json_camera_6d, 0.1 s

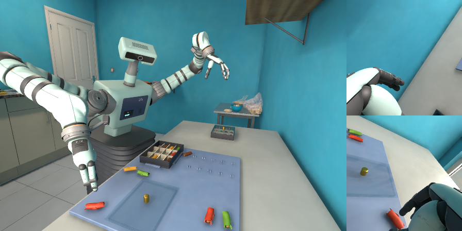R -196 168 423, 14 94 31, 40 23 -89, 15, tips 12 20 104, 13 58 105, 6 37 62. L 208 -187 825, -2 97 24, -82 -15 55, 81, tips 13 10 103, 18 -89 104, 3 -90 105. Camera 329, 2 -97 -24
{"right": {"position": [-0.196, 0.168, 0.423], "rotation": [0.905, -0.247, 0.346, 0.401, 0.228, -0.887], "gripper": 0.015, "thumb": [0.012, 0.020, 0.104], "index": [0.013, 0.058, 0.105], "middle": [0.006, 0.037, 0.062]}, "left": {"position": [0.208, -0.187, 0.825], "rotation": [-0.567, 0.186, -0.802, -0.824, -0.148, 0.548], "gripper": 0.081, "thumb": [0.013, 0.010, 0.103], "index": [0.018, -0.089, 0.104], "middle": [0.003, -0.090, 0.105]}}

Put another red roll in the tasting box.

{"right": {"position": [-0.212, 0.178, 0.400], "rotation": [0.932, -0.266, 0.246, 0.309, 0.230, -0.923], "gripper": 0.014, "thumb": [0.012, 0.020, 0.104], "index": [0.012, 0.058, 0.105], "middle": [0.006, 0.037, 0.062]}, "left": {"position": [0.208, -0.187, 0.825], "rotation": [-0.567, 0.186, -0.803, -0.824, -0.147, 0.548], "gripper": 0.081, "thumb": [0.013, 0.010, 0.103], "index": [0.018, -0.089, 0.104], "middle": [0.003, -0.090, 0.105]}}
